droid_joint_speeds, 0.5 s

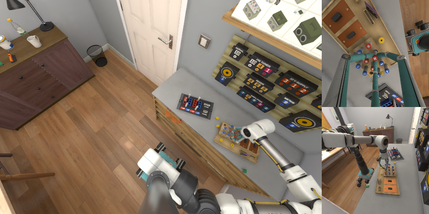R joints 110 55 -123 115 92 -70 -68, 535 -283 80, 1 0 -100, -57 82 0, 12, tips 0 -13 198, 9 5 199, -11 6 199. Torso joints 364. Base. Camera 49 28 1045, 31 26 -91, 63 -77 -1

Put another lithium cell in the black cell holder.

[0.19, -0.21, 0.15, -0.02, 0.29, -0.17, 0.31, 1.00, 0.000, 0.000, 0.000, 0.000, 0.000, 0.000, 0.000, 0.000, 0.000, -0.001, 0.000, 0.000, 0.000]
